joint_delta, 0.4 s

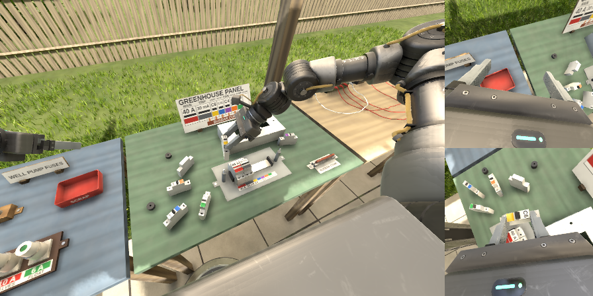R joints 113 51 -124 119 -29 11 -97, 495 -185 1031, 14 63 -76, 98 -22 0, 44. L joints 85 59 -64 113 -75 -10 -67, 590 314 1105, 56 -31 -77, -47 -88 0, 110. Torso joints 760. Base. Head -20 49. Camera 123 -27 1453, 62 -23 -75, -35 -94 0

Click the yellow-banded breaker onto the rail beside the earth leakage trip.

R481627519455376664234490 L498500499499502498498500 T502 B500500500
